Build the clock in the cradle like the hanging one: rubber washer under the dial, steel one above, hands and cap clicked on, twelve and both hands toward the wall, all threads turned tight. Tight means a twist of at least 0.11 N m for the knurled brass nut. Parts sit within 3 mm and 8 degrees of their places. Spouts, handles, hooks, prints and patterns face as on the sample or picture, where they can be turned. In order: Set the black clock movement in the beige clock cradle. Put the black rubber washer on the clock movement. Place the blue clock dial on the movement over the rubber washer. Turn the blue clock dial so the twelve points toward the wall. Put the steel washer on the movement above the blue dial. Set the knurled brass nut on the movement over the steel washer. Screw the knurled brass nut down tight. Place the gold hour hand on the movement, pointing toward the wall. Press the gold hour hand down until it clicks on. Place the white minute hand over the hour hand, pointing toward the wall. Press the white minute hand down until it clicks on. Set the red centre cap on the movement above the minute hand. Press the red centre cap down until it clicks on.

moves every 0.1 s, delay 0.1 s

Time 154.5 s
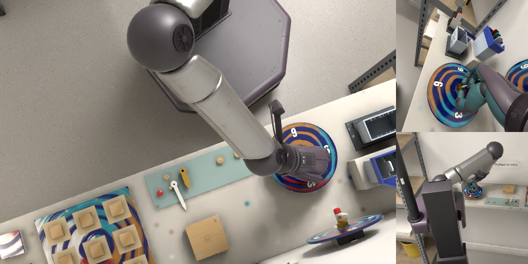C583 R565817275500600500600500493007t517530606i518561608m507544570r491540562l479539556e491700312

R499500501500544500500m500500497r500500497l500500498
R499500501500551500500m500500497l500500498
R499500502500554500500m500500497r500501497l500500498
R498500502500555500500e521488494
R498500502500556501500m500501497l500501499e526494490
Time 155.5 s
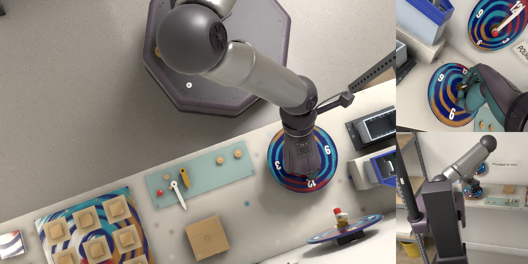C583 R564817275501600500510500400008t517531607i518561608m507545563r490542557l478541551e506696306

R500500503500556501500
R501500503500556501500
R501500503500556500500e528525487
R502500503500556500500
R502500503501556500500
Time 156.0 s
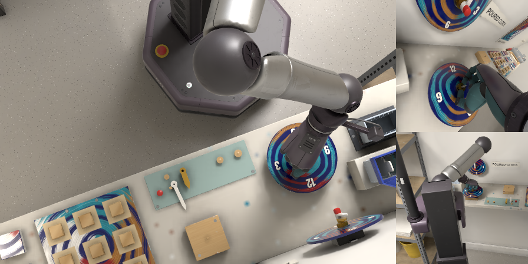C583 R564817276500600499437500422008t517531607i518562608m507545563r490542556l478542551e518704301

R502500503501556500500
R502500503501554500500e515527493
R502500502500547500500
R502500502500537500500
R501500501500525500500
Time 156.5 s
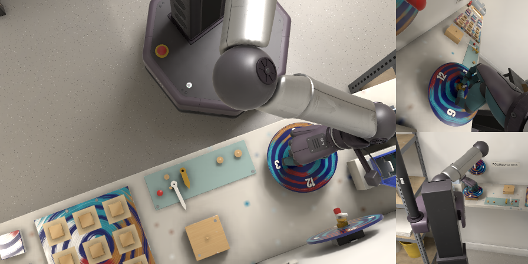C583 R564817277500600500401500484008t517531607i518562608m507545563r490542556l478542551e523713298

R501500501500515500500
R500500501500508500500
hold
hold
hold
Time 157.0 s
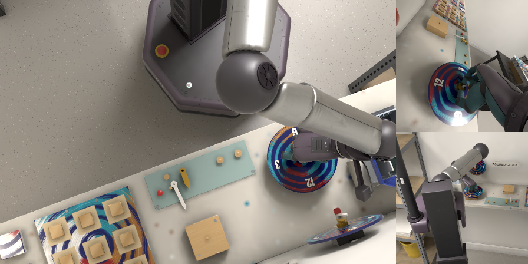C583 R564817277499600500400499503008t518531606i518562608m507545563r490542556l478542551e524715298

Rt500503498i501495497
Rt500501499i500498499
Rt500499500i500501500
Rt500496500i500503500
Rt499494501i499505500
Rt498485501i498516499m500499505r500500503l500498504
Rt498489501i498513500m500498507r500499504l500499503
Rt499494500i499508500m500498507r500498507l501498505
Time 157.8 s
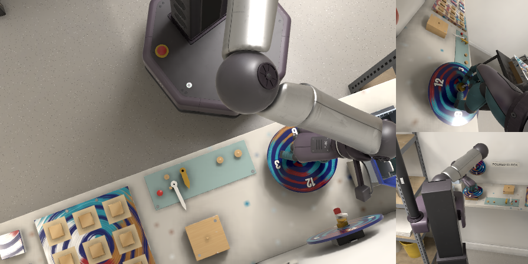C583 R564818277500600500400500503025t516519608i516574608m507544566r490542558l478541553e524715298

Rt500499499i500501500m500500506r500500504l501500503
Rr500500503l500500503
R500499501500499500500m500501503r500500502l500500502
R500498501500497500500r500500502
R500497501500494500500r500500502l501500501
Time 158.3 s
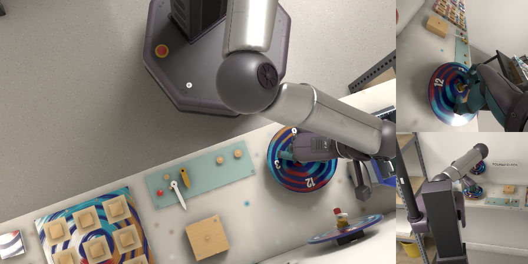C583 R564818277500600500400500503029t516517607i516578608m507543573r490541564l478540557e524715298

R499497500500489500500l501500501
R499499500500484500500r500499501
R499501501500483500500l500499501
R499503501500484500500
R500504501
